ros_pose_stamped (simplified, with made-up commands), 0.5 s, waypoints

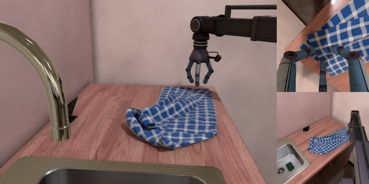R -63 -719 55, 0 0 -100, 87 -49 0, 49, tips 0 -32 147, 28 16 147, -28 16 147. Camera 896 -37 369, -63 -71 -30, -75 66 -1
pose: {position: {x: -0.0633, y: -0.7195, z: 0.0548}, orientation: {x: -0.863, y: -0.506, z: 0.001, w: 0.001}}
gripper: {position: 0.0487}
thumb: {thumb_x: 0.0000, thumb_y: -0.0323, thumb_z: 0.1466}
index: {index_x: 0.0279, index_y: 0.0159, index_z: 0.1467}
middle: {middle_x: -0.0282, middle_y: 0.0165, middle_z: 0.1466}

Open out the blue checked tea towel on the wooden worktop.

pose: {position: {x: -0.0771, y: -0.6968, z: 0.0547}, orientation: {x: -0.863, y: -0.506, z: 0.001, w: 0.001}}
thumb: {thumb_x: 0.0000, thumb_y: -0.0323, thumb_z: 0.1463}
index: {index_x: 0.0282, index_y: 0.0160, index_z: 0.1468}
middle: {middle_x: -0.0285, middle_y: 0.0167, middle_z: 0.1467}
